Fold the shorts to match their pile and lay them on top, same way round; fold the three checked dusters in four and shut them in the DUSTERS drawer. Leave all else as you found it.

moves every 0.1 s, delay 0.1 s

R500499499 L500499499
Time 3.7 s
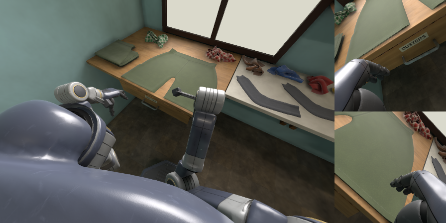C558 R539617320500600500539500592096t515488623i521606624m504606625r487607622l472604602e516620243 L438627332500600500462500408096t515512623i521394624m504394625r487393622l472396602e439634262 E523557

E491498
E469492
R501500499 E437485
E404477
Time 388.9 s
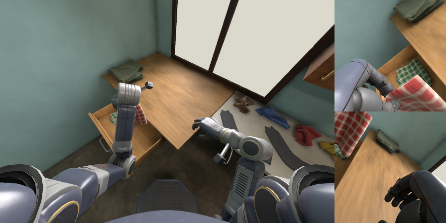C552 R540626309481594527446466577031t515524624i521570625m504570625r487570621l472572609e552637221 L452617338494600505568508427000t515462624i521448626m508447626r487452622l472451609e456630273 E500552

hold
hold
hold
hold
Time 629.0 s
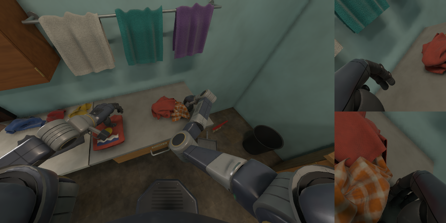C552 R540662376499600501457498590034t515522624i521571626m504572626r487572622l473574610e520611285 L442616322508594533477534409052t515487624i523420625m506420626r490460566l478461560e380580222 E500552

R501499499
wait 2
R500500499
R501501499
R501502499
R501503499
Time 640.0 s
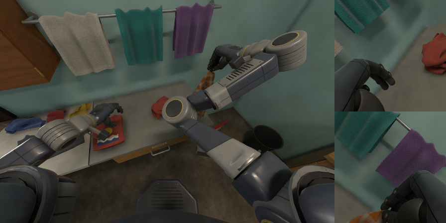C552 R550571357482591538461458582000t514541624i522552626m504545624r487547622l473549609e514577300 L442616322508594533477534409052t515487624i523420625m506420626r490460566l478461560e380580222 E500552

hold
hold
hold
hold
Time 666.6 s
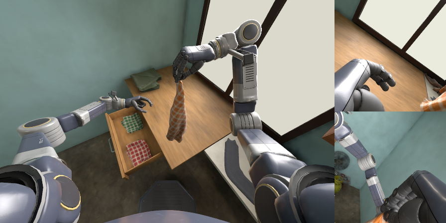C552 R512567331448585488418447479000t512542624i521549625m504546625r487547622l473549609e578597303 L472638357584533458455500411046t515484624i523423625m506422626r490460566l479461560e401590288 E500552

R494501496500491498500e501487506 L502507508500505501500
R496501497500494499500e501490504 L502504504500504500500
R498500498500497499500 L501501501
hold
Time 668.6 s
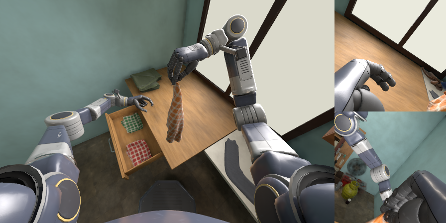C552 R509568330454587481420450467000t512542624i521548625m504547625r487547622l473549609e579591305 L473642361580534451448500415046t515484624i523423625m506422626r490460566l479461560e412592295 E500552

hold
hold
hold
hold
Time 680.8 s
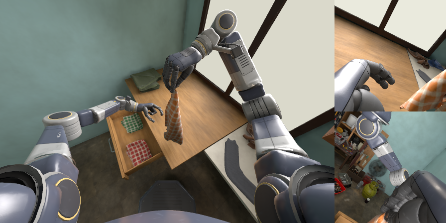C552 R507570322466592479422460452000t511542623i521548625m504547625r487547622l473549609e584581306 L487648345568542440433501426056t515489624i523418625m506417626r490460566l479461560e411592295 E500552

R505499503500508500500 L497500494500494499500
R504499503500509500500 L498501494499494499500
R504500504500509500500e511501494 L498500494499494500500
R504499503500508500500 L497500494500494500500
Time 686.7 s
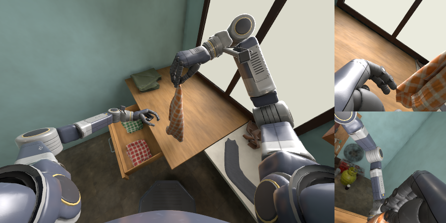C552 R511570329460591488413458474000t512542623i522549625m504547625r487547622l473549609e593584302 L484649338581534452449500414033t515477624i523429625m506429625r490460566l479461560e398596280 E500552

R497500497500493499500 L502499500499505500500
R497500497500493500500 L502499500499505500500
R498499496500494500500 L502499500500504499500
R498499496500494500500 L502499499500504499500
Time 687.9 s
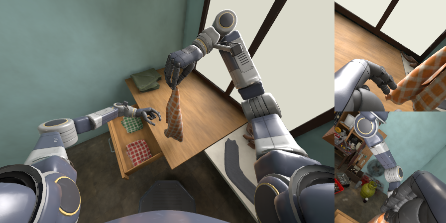C552 R508570326465591478423459451000t511542623i521548625m504547625r487547622l473549609e583580307 L486648338571531437434500425033t515477624i523429625m506429625r490460566l479461560e407596290 E500552

R500500499
hold
hold
hold
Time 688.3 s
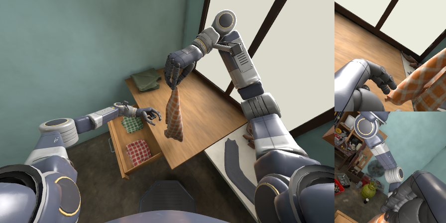C552 R508570326465591478423459451000t511542623i521548625m504547625r487547622l473549609e583580307 L486648338571531437434500425033t515477624i523429625m506429625r490460566l479461560e407596290 E500552

hold
L501499497499499502500
L502499496497498503500
L503500495495497505500
L505500493494496507500
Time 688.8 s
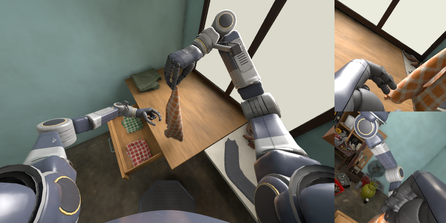C552 R508570326465591478423459451000t511542623i521548625m504547625r487547622l473549609e583580307 L487648338572531437435497424033t515477624i523429625m506429625r490460566l479461560e406595289 E500552

L505500492494495507500
L505500493494495507500
L505500493494495507500
L505500493494495507500
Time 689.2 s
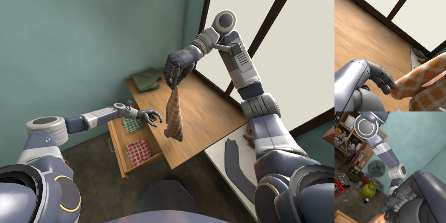C552 R508570326465591478423459451000t511542623i521548625m504547625r487547622l473549609e583580307 L489649335573533439441483421033t515478624i523429625m506429625r490460566l479461560e402590288 E500552

L505500493494495507500
L505500493494495507500
L505500493494495507500
L505500493493496507500
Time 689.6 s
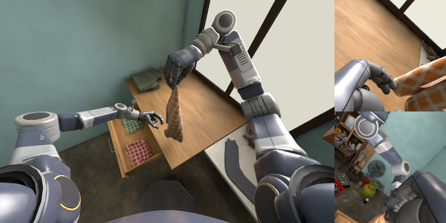C552 R508570326465591478423459451000t511542623i521548625m504547625r487547622l473549609e583580307 L491649333574535442450469419033t515478624i523429625m506429625r490460566l479461560e400584289 E500552

L505500493493496507500
L506500493494495507500
L506499493494495506500e506479510
L505499492494496506500e511474514
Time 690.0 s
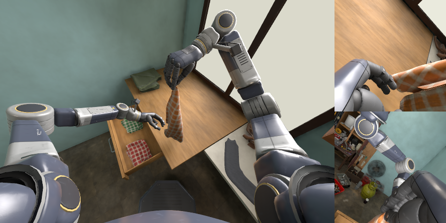C552 R508570326465591478423459451000t511542623i521548625m504547625r487547622l473549609e583580307 L493649330574536443460456420033t515478624i523429625m506429625r490460566l479461560e400576291 E500552

L504500494495497506500e512476513
L503500496497497504500e512483511
Le508491507
hold
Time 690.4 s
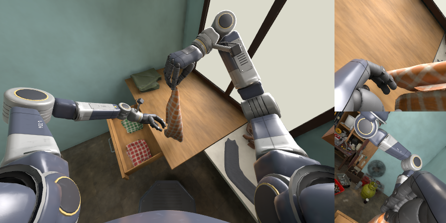C552 R508571326465591478423459451000t511542623i521548625m504547625r487547622l473549609e583581307 L495650328574538445469447421033t515478624i523429625m506429625r490460566l479461560e404567296 E500552

hold
L500498499500500500500
hold
hold
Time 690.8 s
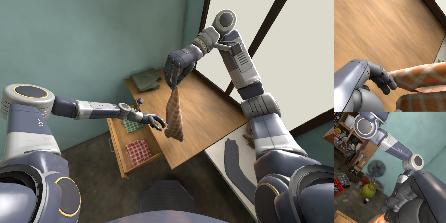C552 R508570326465591478423459451000t511542623i521548625m504547625r487547622l473549609e583580307 L495649328574538445469447421033t515478624i523429625m506429625r490460566l479461560e405565297 E500552

L502501498
L504501497
L505502496
L506503495
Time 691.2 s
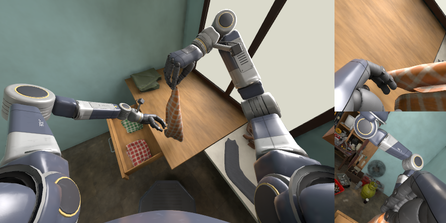C552 R508570326465591478423459451000t511542623i521548625m504547625r487547622l473549609e583580307 L496650328574538445469447421033t515478624i523429625m506429625r490460566l479461560e405565297 E500552

L507503494
L507503494
L506503495
L506503495
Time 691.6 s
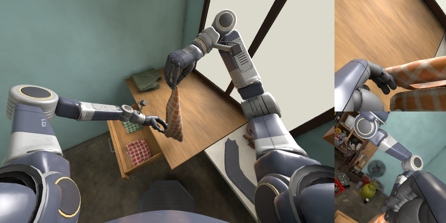C552 R508570326465591478423459451000t511542623i521548625m504547625r487547622l473549609e583580307 L499651326574538445469447421033t515478624i523429625m506429625r490460566l479461560e406567298 E500552

L507502495
L507502495e507499505
L505502496e506501504
L503502497
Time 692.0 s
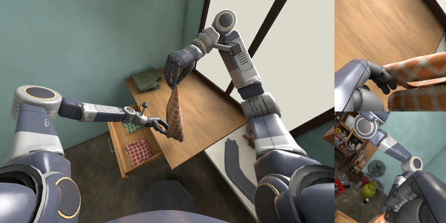C552 R508570326465591478423459451000t511542623i521548625m504547625r487547622l473549609e583580307 L502653324574538445469447421033t515478624i523429625m506429625r490460566l479461560e408567299 E500552

L501501498
hold
hold
hold
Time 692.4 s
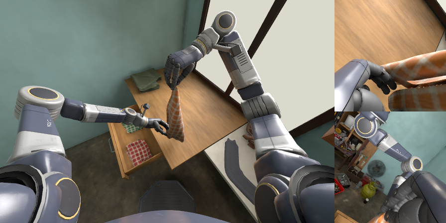C552 R508571326465591478423459451000t511542623i521548625m504547625r487547622l473549609e583581307 L502654323574538445469447421033t515478624i523429625m506429625r490460566l479461560e408568299 E500552

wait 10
Lt500497500i500503500m500503500
Lt500495500i500504500m500505500
Li500504500m500505500
Lt500496500i500504500m500505500
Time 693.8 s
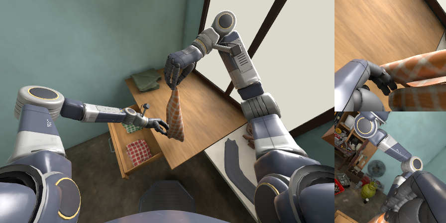C552 R508571326465591478423459451000t511542623i521548625m504547625r487547622l473549609e583581307 L502654323574538445469447421027t515474624i523432625m506433625r490460566l479461560e408568299 E500552

Lt500496500i500504500m500505500
Li500504500m500505500
Lt500496500i500505500m500505500
Lt500496500i500505500m500505500
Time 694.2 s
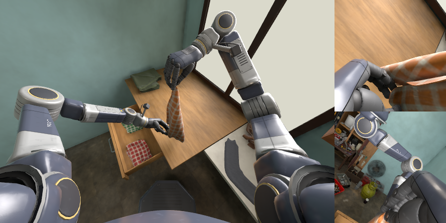C552 R508571326465591478423459451000t511542623i521548625m504547625r487547622l473549609e583581307 L502654323574538445469447421017t515470624i523437625m506439625r490460566l479461560e408568299 E500552

Lt500496500i500505500m500505500
Lt500496500i500505500m500505500
Lt500496500i500505500m500505500
Lt500496500i500505500m500506500
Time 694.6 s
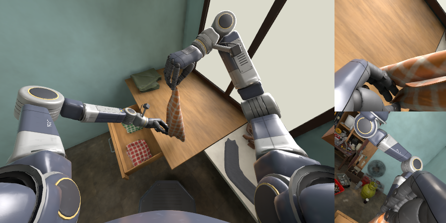C552 R508571326465591478423459451000t511542623i521548625m504547625r487547622l473549609e583581307 L502654323574538445469447421007t515466624i524443626m506445626r490460566l479461560e408568299 E500552

Lt500496500i500506500m500506500
Lt500495500i500506500m500506500
Lt500495500i500506499m500505499
Lt500493499i500506498
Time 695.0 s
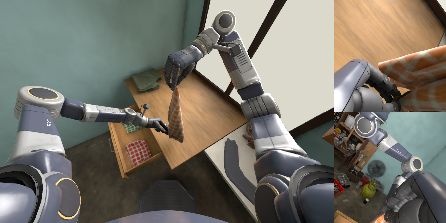C552 R508571326465591478423459451000t511542623i521548625m504547625r487547622l473549609e583581307 L502654323574538445469447421000t516464625i524448626m507450627r490460566l479461560e408568299 E500552

Lt500490497i498506498m499506497l500500499
Lt502475490i496512495m498513493r500500497l500500498
Lt504463481i494518492m497519488l500500497
Lt505459478i493520490m497520487r500500497
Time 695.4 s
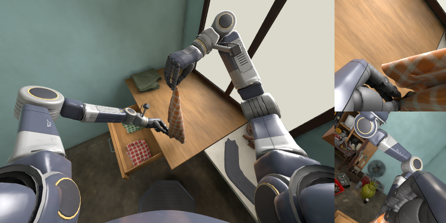C552 R508571326465591478423459451000t511542623i521548625m504547625r487547622l473549609e583581307 L502654323574538445469447421000t515463625i525450626m506452626r490460565l479461559e408568299 E500552

Lr500500497l501500497
Lt505462479r500500497
Lr500500497l501499498
Lr500500497l500500498
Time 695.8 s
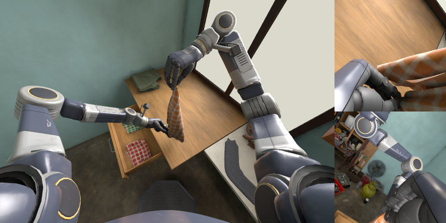C552 R508571326465591478423459451000t511542623i521548625m504547625r487547622l473549609e583581307 L502654323574538445469447421000t516461625i524451625m506454625r490460561l479461555e408568299 E500552

Ll500500498
Lt504462479r500499497l500500498
Ll500499498
hold
Lr500499499l500499499
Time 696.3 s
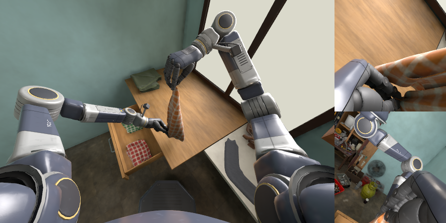C552 R508571326465591478423459451000t511542623i521548625m504547625r487547622l473549609e583581307 L502654323574538445469447421000t516461625i524451625m506454625r490459558l479460553e408568299 E500552

Ll500499499
Lr499499499
Lr499499499l500499499
hold
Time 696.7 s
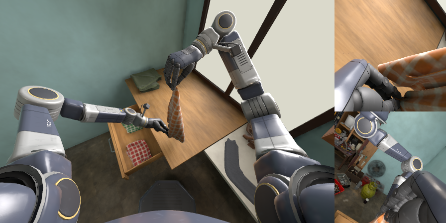C552 R508571326465591478423459451000t511542623i521548625m504547625r487547622l473549609e583581307 L502654323574538445469447421000t516461625i524451625m506454625r490458557l478459551e408568299 E500552

Lr500499499
hold
hold
Lr500499500
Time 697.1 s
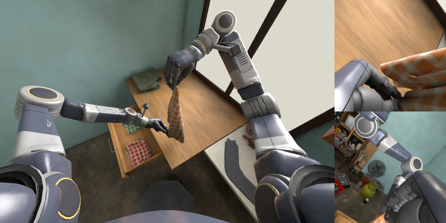C552 R508571326465591478423459451000t511542623i521548625m504547625r487547622l473549609e583581307 L502654323574538445469447421000t516461625i524451625m506454625r490457556l478458551e408568299 E500552

hold
hold
hold
hold
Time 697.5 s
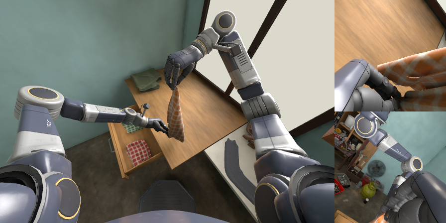C552 R508571326465591478423459451000t511542623i521548625m504547625r487547622l473549609e583581307 L502654323574538445469447421000t516461625i524451625m506454625r490457556l478458551e408568299 E500552

hold
hold
hold
hold
R504500501500502500500 L500498501502500501500
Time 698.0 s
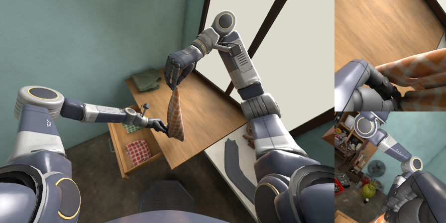C552 R508571326465591478423459451000t511542623i521548625m504547625r487547622l473549609e583581307 L502654323574538445469447421000t516461625i524451625m506454625r490457556l478458551e408568299 E500552

R508501503500506500500 L499496503504500503500
R511501505500509501500e515503493 L498494505506499504500
R514502507500512501500e510501497 L497493506507499505500e505483503
R516503508500513501500e517507489 L497492508508499505500e506481504
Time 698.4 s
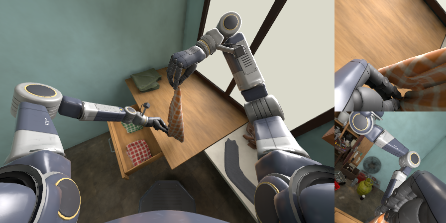C552 R511571328463591481419458458000t511542623i521548625m504547625r487547622l473549609e587581305 L502652325573544448471450418000t516461625i524451625m506454625r490457556l478458551e408565299 E500552

R516503508500513501500 L497492508508499505500e506483503
R516503508500513501500 L497492508508499505500e505485502
R515503508499513501500 L496492507508499505500m498513491e504487501
R516503509500513501500 L494493506508499505500e503487500
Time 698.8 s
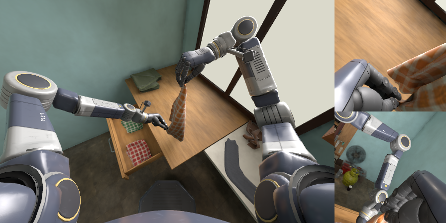C552 R517572333459590488413457475000t512542623i522549625m504547625r487547622l473549609e595585300 L500650329570555455476458412000t515457624i524452625m506457623r490457556l478458551e410557300 E500552

R517503510500513501500 L494492506509499505500e502486499
R517504510500513501500 L494491506509498505500e501487498
R517504509500513502500 L494492506508498505500e501488498
R517503510500513502500 L494492506508499505500
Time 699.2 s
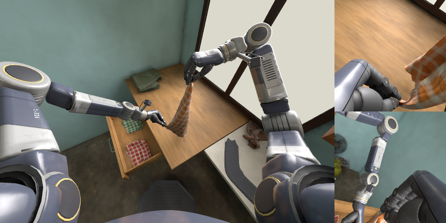C552 R525574338456590496411456493000t512542624i522549625m504547625r487547622l473549609e601588294 L497647333566566464481469407000t515457624i524452625m506457623r490457556l478458551e410550300 E500552

R516504510500513501500 L495491506508499505500
R516505509501513501500 L495491506508499505500
R515506509501513501500 L495490506508499505500
R515506510500513501500 L496490506508499505500
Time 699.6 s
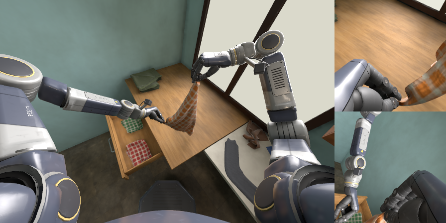C552 R532576343454588506412453511000t512542624i522549625m504547625r487547622l473549609e605592288 L494643337561575474485479403000t515457624i524452625m506457623r490457556l478458551e410545298 E500552

R514506509500513501500 L496490506508499505500e498494497
R515506509501513501500 L496490506508499505500e497497497
R514506509501513501500 L495490506508499505500e498496497
R514505509500513501500 L495489506509499505500e498495497
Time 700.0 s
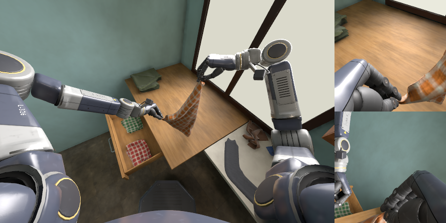C552 R539579349454588516417452528000t512542624i522550625m504547625r487547622l473549609e608597282 L492639340555582485488490401000t515457624i524453625m506457623r490457556l478458551e409542297 E500552

R514506510500513501500 L496490505508499505500
R514507510501513500500 L497489506508499504500
R512508509501513500500 L498488506508499505500e498500498
R511508509501513501500e503507488 L498488507508499505500e499499499
